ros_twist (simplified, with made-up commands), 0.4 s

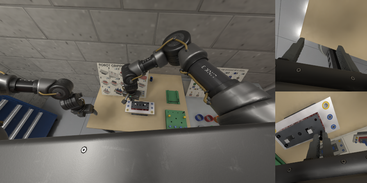R 424 17 152, 0 0 -100, 33 95 0, 8. L 336 317 151, 0 0 -100, 0 -100 0, 76. Base. Camera 118 -4 794, 51 -3 -86, -6 -100 0

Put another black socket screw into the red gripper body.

right_twist: {linear: {x: 0.000, y: -0.001, z: -0.012}, angular: {x: 0.00, y: 0.00, z: 0.00}}
right_gripper: {position: 0.000}
left_twist: {linear: {x: 0.000, y: 0.000, z: 0.000}, angular: {x: 0.00, y: 0.00, z: 0.00}}
left_gripper: {position: 0.076}
cmd_vel: {linear: {x: 0.000, y: 0.000}, angular: {z: 0.000}}
